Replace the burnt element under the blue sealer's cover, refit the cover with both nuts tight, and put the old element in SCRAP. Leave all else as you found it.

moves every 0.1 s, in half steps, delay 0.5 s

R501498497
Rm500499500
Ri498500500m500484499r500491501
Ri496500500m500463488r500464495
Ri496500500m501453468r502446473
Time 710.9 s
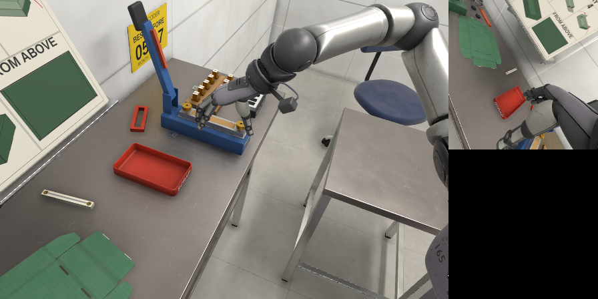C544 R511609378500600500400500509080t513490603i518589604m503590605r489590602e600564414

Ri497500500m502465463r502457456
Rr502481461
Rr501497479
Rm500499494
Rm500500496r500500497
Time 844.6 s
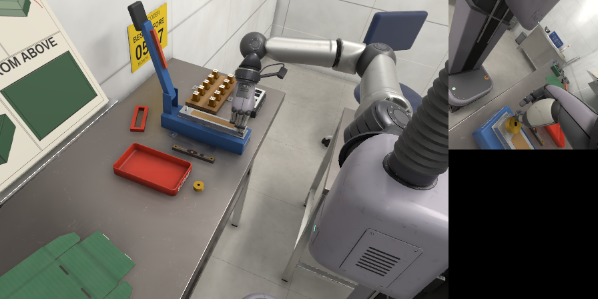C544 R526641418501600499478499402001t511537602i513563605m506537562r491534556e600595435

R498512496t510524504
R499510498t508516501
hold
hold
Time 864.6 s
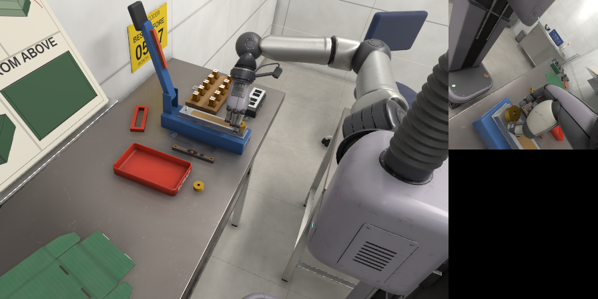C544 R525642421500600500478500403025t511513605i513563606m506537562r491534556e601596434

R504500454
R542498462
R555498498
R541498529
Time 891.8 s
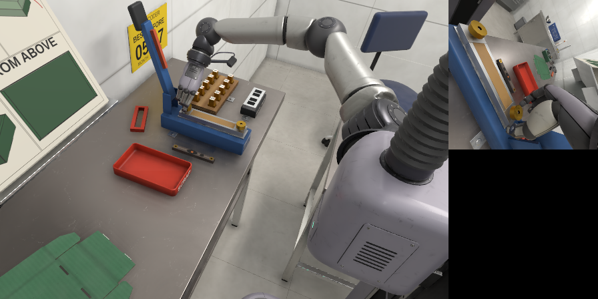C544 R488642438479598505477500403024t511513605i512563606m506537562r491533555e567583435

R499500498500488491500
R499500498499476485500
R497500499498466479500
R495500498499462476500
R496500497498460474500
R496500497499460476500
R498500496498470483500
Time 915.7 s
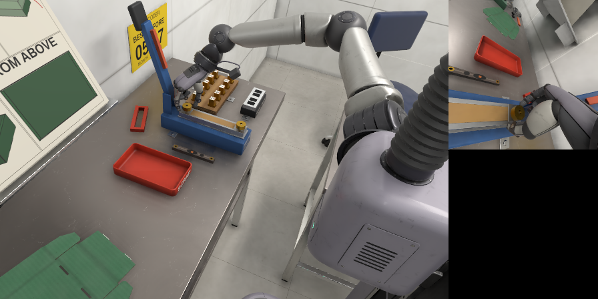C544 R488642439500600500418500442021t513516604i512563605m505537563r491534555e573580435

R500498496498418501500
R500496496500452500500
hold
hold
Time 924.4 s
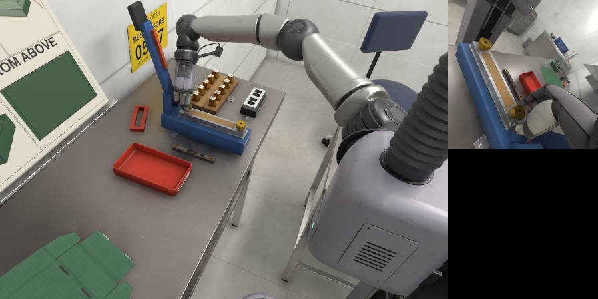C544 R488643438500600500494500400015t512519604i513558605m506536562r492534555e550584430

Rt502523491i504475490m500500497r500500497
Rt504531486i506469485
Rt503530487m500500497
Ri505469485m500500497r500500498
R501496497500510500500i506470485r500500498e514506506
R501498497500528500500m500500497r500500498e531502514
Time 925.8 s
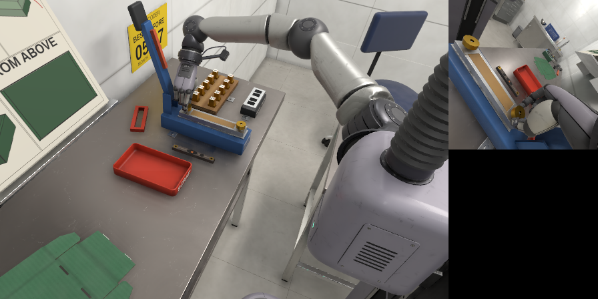C544 R488643438500600500473500404008t509524604i513554605m506536555r492535549e556584432

R498496501501562502500t515530487
R497496504501562502500
R497496504501554502500t519530487i504473486
Rt521530486
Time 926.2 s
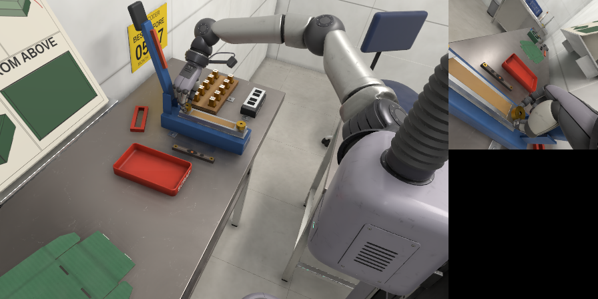C544 R488643438500600500440500420008t504525603i514553604m506537553r492536547e567581435

Rt523530486
Rt525530486
hold
Rt526530485
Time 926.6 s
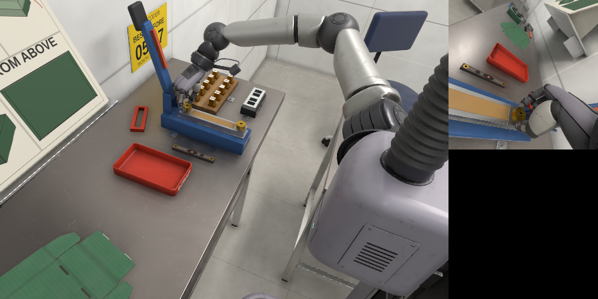C544 R488643437500600500421500439007t500525602i515551604m506538553r492536547e573580435

hold
Rt515516496i500485494
Rt499500500i500499500
Rt500499500i500501500
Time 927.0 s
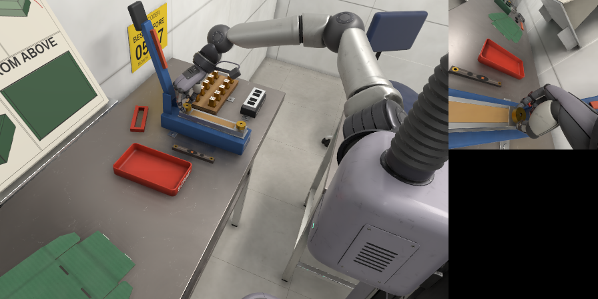C544 R488643437500600499415500447006t500526602i516551604m506538553r492536547e576580436

Rt501497500i501502500
Rt501496500i500502500
R501500502502502499500t503490501i499507500m500499502r500499502
Rt508492502i499510500m500500505r500499504
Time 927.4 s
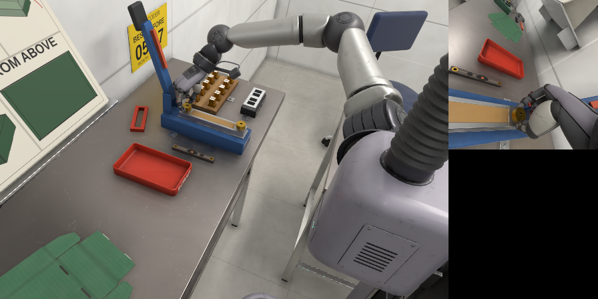C544 R488643437500600499415500448007t499525602i515552605m506538553r492536547e576580436

Rt509494502i497509500m500500505r500498505
Rt509498501i498503500m499500505r500499505
Ri498499500m499499504r500499504
Rm500499504r500500503
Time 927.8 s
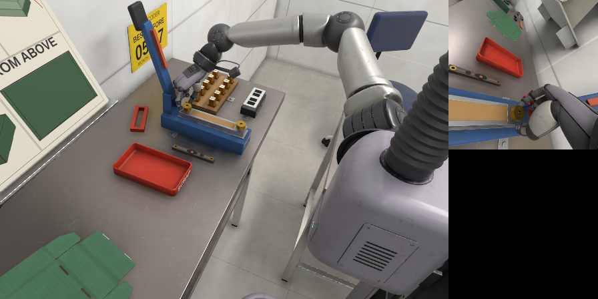C544 R488642439500600500414500449015t500520602i516557605m506538553r492536547e576579436

Rt502500500r500500502
R501486497m500500502
R503464496
R512452492500494500500
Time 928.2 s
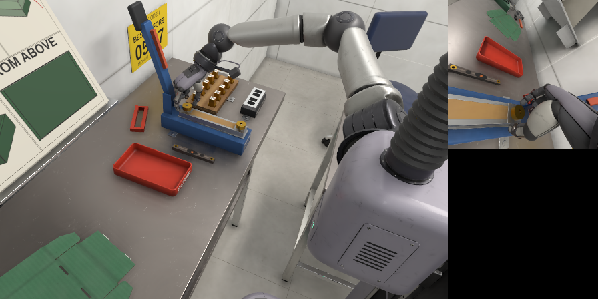C544 R488642439500600500414500449023t511515604i513565605m505537559r492534553e576579436

R522452487500484500500
R538464482500472500500
R549478478500460500500
R557490476500454500500
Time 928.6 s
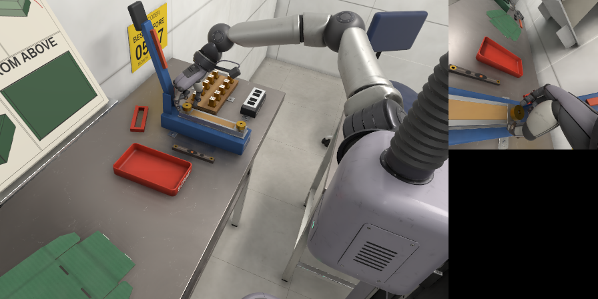C544 R488641439500600500414500449023t512515604i513564605m505537562r492534555e576579435

R562496472500450500500
R564498471500450500500
R566498470500450500500
R566498472499450498500
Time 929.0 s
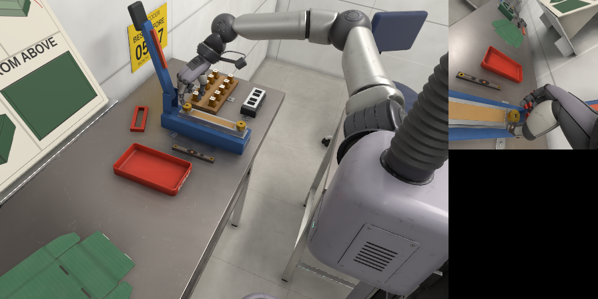C544 R492635437500600500419500442023t512515604i513564605m505537562r492534555e579578435

R566498472499450498500
R566498472499450498500
R566500470500450500500
R564500471500450500500
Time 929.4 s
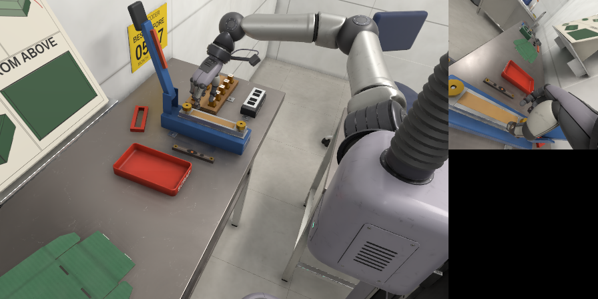C544 R501635433499600500436500423023t512515604i513564605m505537562r492534555e584581436

R562500472500450500500
R558506474499452498500
R551518477499460498500
R540534481499470498500
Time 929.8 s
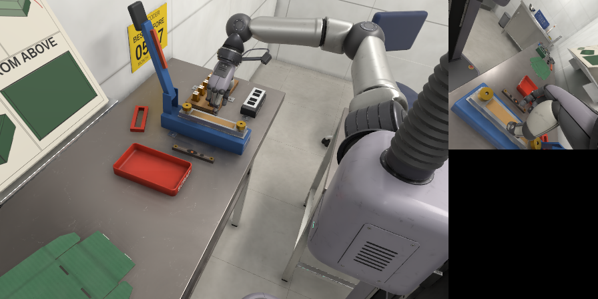C544 R513634429500600500462500407023t512515604i513564605m505537562r492534555e591585436

R523546489
R513542494
R503528496
R501514497
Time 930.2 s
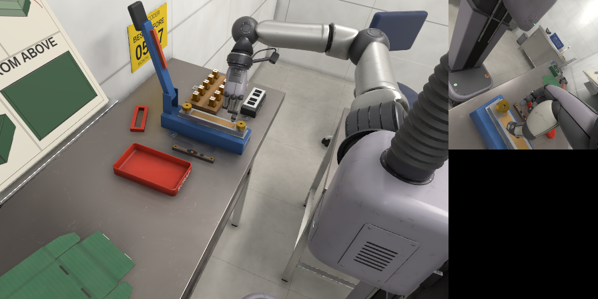C544 R521635425499600500485500401023t512515604i513564605m505537562r492534555e594587436

hold
hold
hold
hold
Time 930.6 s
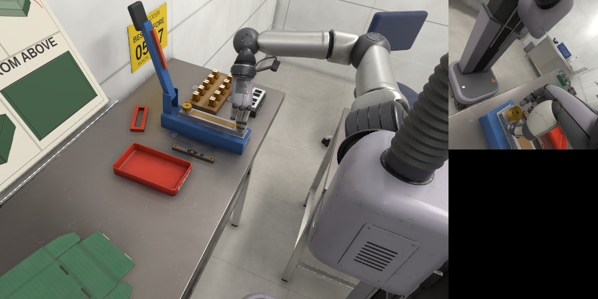C544 R525641423500600500495500400023t512515604i513564605m505537562r492534555e595590436

hold
hold
R497498499
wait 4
Rt500504500i500495500
hold
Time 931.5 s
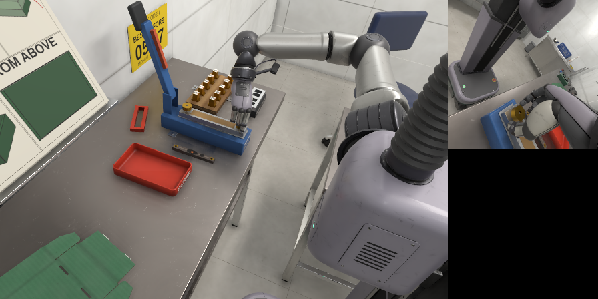C544 R525643423500600500495500400023t512515604i513564605m505537562r492534555e595590436

Rt500504500i500495500
Rt500503500i500495500
Rt500503500i500495500
Rt500503500i500495500
Rt500503500i500499500
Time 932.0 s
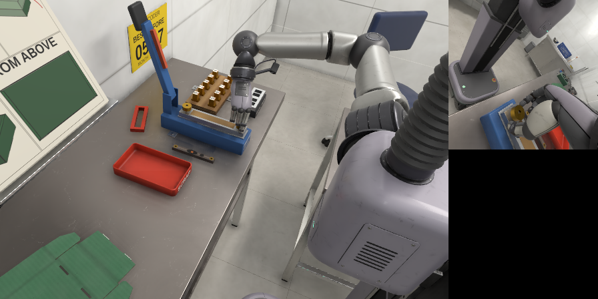C544 R525643423500600500495500400019t513517604i513560605m505537562r492534555e595590436

Rt500504501
Rt500499500i500498499
Rt501511497i502485496m500500499r500500499
Rt502523492i504474490m500500497r500500498
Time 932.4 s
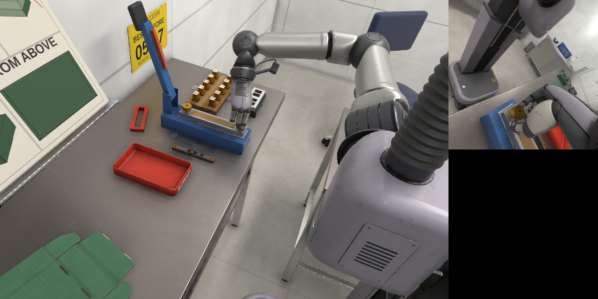C544 R525642423500600500495500400014t513520604i513556606m505537562r492534555e595590436

Rt503531486i506468484r500500497
Rm500500497
Rt504531486i504468483m500500497r500500498
R500500500503510501500r500500498
R500500500502526499500m500500497r500500498
R500500500500542500500
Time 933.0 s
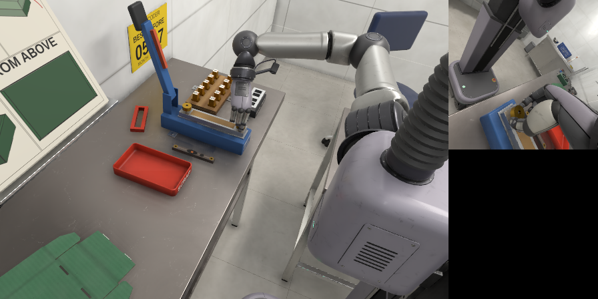C544 R525643423500600500494500400009t513523604i514554605m505537560r492534554e595590436

R500500500500552500500t505530486m500500498r500500498
R499500498500556500500t507530486m500500498r500501498
R499498498500558500500
R497498499500558500500e548554479
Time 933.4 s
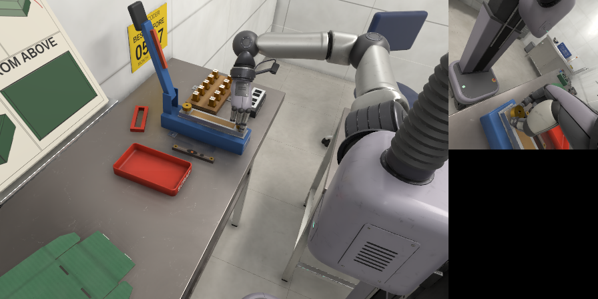C544 R525643423500600500492500400009t512524604i514554605m505537557r492534551e596591435

R499500498500560500500t508530486i505468483m500501498r500501499
R500500500500560500500
R500500500500558500500
R500498500500558500500
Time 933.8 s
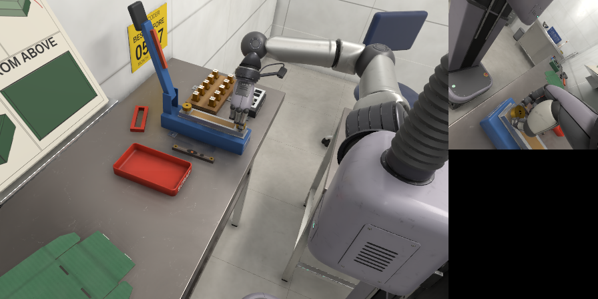C544 R525643423500600500467500406008t510524604i514554605m505537555r492534549e603599433

R500498500500558500500
R500498500500558500500
R499498498500558500500
R501500497500550500500
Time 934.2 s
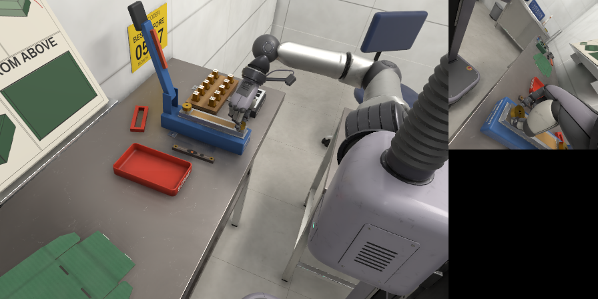C544 R525643423500600500442500419009t512524604i513554605m505538553r492535548e608605431

hold
hold
hold
hold
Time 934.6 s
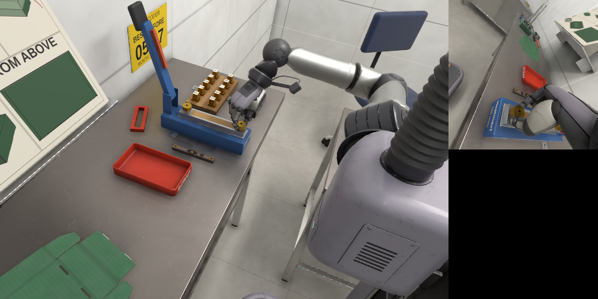C544 R525643424500600500420500440009t514524604i513554605m505538552r492535548e613611427

hold
Rt503523491i505475489r500501499
Rt501508498i501491498r500500499
Rt500499500i500501500r500499500
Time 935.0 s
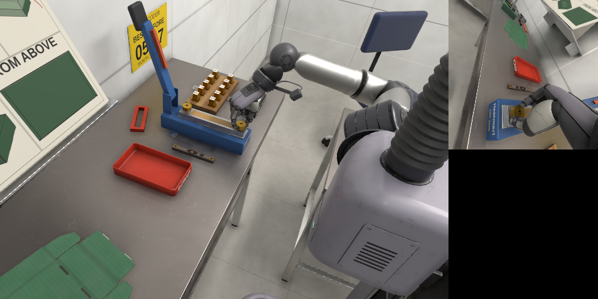C544 R525643424500600500409500459009t514524604i513554605m505538552r492535548e617614424

Rt500498500i500502500r500499501
Rt500497500i500503500r500500501
R499498498t500496500i500503500
Rt500494500i500506500m500499504r500499503
Rm500498506r500499505
Ri500503500m500499507
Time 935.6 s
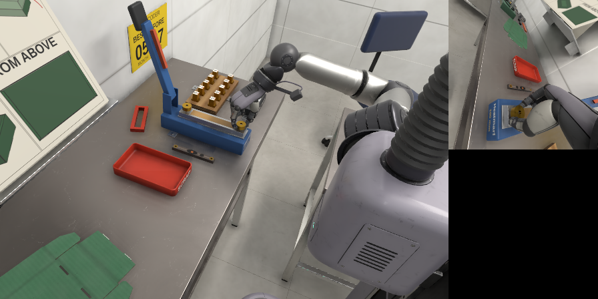C544 R525643423500600500409500459012t513522604i512556606m505538552r492535547e617614424

Rm500500505r500500504
Rm500501504r500500503
hold
Rm500500502
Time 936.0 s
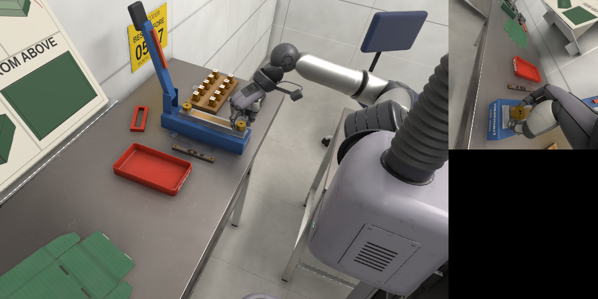C544 R525643423500600500409500459019t513517604i512561606m505537554r492535549e617614424

hold
R499500498502494499500
R499500498502462499500
R499500498500426500500
R497498499500396500500
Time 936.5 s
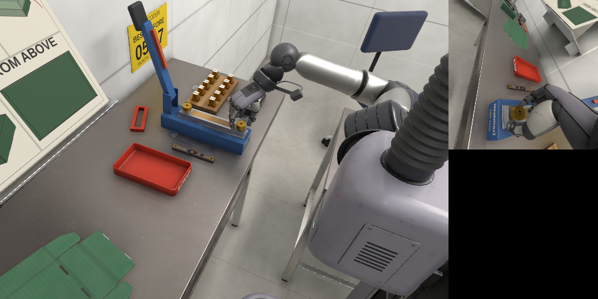C544 R525642423500600500409500459022t513515604i512563606m505537562r492534555e617614424

R498498501500382500500
R498498501500376500500
R499498498498380501500
R497496499498412501500
R499498498498448501500
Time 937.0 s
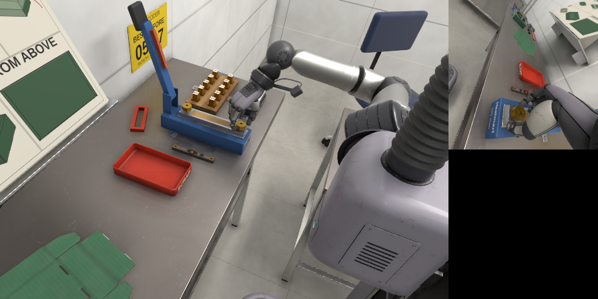C544 R525643423500600500424500435021t513515604i512563606m505536562r492534555e612609428

R499498498
hold
hold
hold
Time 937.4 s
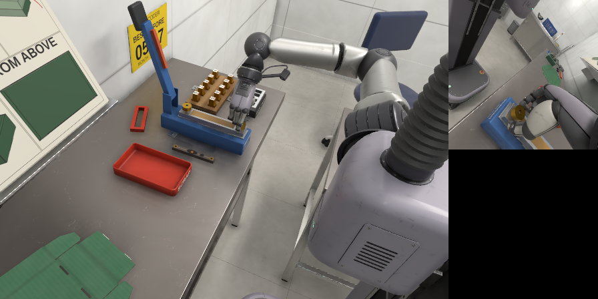C544 R525643423500600500477500403021t513515604i512563606m505536562r492534555e599595435

Rt499504501i500495500
Ri500494500
Rt499505500i500494500
Rt500506500i500494500
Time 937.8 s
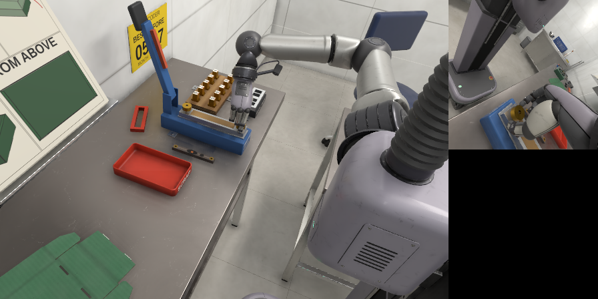C544 R525643423500600500486500401021t513515604i512563606m505536562r492534555e597593435

Rt500506500i500494500
Rt500502500i500499500
Rt501512497i502486496m500500499
Rt503524491i505474489m500500497r500500498
Rt504532485i507467483
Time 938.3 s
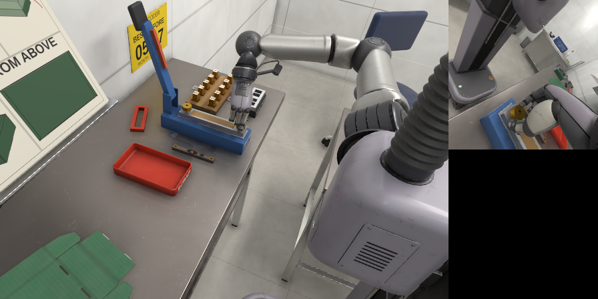C544 R525643423500600500486500401015t512520605i512558606m505536562r492534555e597592435

Rm500500497r500500498
R501498497501502502500t502529487i506469485m500500497r500500498
R501498497501518502500t501521493i504477491r500500498
R501498497500536500500t501515496i503483495m500500497r500500498
